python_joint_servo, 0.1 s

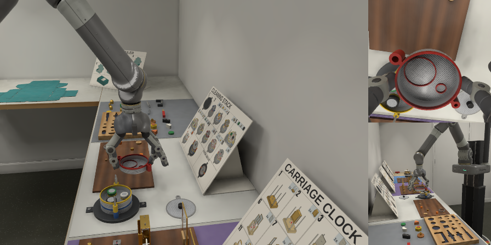R joints -17 39 -34 114 25 43 -35, 541 -101 120, 1 0 -100, 95 -31 1, 90, tips 0 -59 176, 30 94 176, 0 53 178, -30 96 176. Torso joints 874. Base. Camera 188 -901 613, 52 76 -38, 83 -56 2
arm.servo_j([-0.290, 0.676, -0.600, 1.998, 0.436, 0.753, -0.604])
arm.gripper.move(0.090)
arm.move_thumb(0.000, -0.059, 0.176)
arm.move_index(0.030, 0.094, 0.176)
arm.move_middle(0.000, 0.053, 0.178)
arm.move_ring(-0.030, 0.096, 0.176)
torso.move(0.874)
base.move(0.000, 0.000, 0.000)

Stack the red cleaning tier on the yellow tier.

arm.servo_j([-0.337, 0.650, -0.698, 2.069, 0.483, 0.769, -0.401])
arm.gripper.move(0.075)
arm.move_thumb(0.000, -0.050, 0.176)
arm.move_middle(0.000, 0.040, 0.177)
arm.move_ring(-0.030, 0.094, 0.176)
